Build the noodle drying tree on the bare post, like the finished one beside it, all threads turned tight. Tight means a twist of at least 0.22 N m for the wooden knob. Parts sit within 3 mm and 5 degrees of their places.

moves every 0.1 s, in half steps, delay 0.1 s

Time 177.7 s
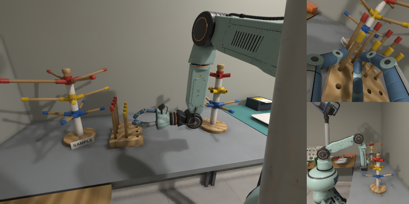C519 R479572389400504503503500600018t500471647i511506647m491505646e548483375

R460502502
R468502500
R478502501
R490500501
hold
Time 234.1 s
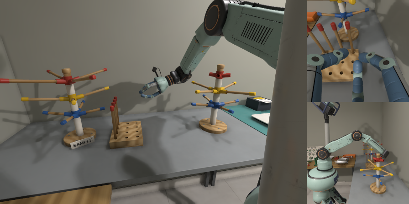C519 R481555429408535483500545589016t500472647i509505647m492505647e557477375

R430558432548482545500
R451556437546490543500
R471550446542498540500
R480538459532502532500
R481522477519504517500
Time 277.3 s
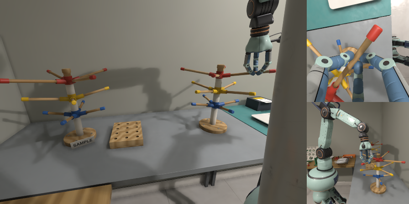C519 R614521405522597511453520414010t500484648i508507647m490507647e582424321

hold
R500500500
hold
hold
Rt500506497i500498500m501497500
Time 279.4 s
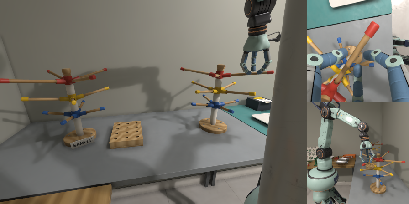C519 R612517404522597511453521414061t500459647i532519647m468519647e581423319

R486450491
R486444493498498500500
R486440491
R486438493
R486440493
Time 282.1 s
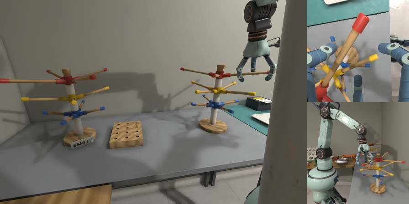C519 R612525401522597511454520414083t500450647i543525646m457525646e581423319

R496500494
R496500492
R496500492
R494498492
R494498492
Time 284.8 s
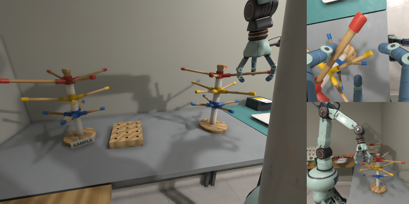C519 R610525397522597511453520414082t500452646i543525646m457525646e580422315

R509500513
R504490508t500504500
R500478504t500501500
R496462502t500499500
R492448500t500497500
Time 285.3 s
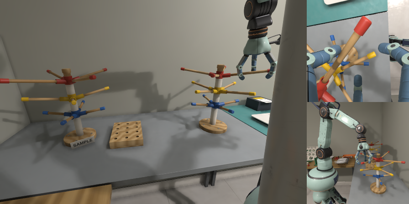C519 R611520399522597511453520414078t500457646i543525646m457525646e580422315

R490438501t500494500
R490430503t500494500
R490424503
R488420503
R490430501
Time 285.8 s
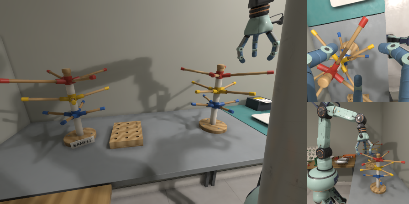C519 R608501400522597511453520414083t500451646i543525646m457525646e578421309

R492444502
R496470502
R500492502
R500500500498500500500
hold
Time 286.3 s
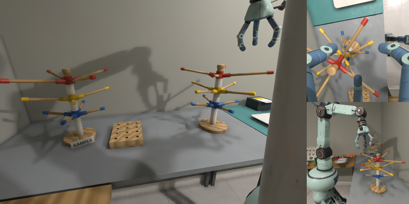C519 R606493400522597510453520414083t500451646i543525646m457525646e578421308

hold
hold
hold
hold
hold
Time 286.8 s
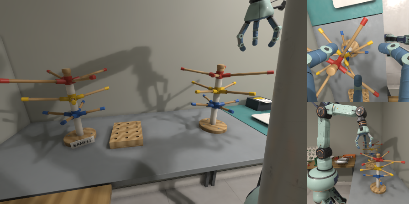C519 R606493400522597510453520414083t500451646i543525646m457525646e578421308

hold
hold
hold
hold
hold
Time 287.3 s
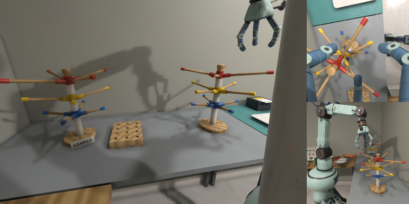C519 R606493400522597510453520414083t500451646i543525646m457525646e578421308

done
